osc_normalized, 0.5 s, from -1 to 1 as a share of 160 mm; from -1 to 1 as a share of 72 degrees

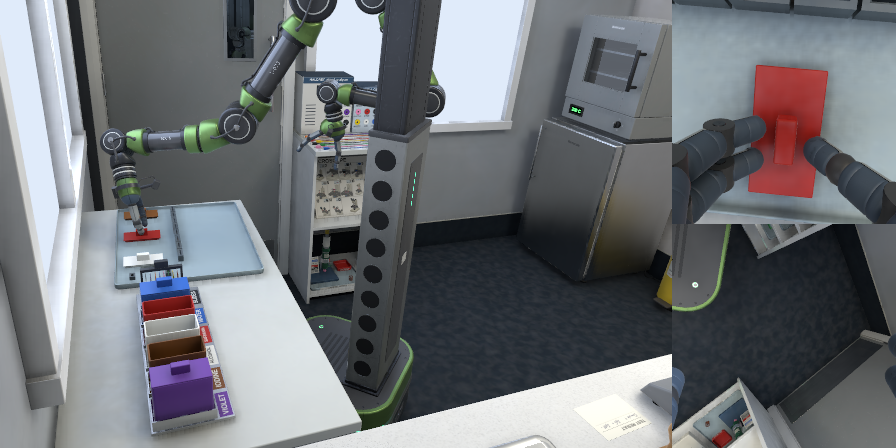R 225 -174 128, 35 18 -92, 87 31 39, 126, tips 0 -75 146, 12 74 147, -12 74 147. L 484 452 42, -9 -16 -98, -68 73 -5, 24, tips 0 21 145, 12 -20 146, -12 -20 146. Base. Camera -552 1527 746, 34 -84 -43, -91 -40 7

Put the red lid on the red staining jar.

[0.000, 0.000, 0.000, 0.000, 0.000, 0.000, -1.00, 0.000, 0.000, 0.000, 0.000, 0.000, 0.000, 0.000, 0.000, 0.000, -0.001, -0.003, -0.037, 0.000, 0.000, 0.000, 0.89, 0.000, -0.043, 0.000, 0.000, 0.050, 0.000, 0.000, 0.050, 0.000, 0.000, 0.000, 0.000]
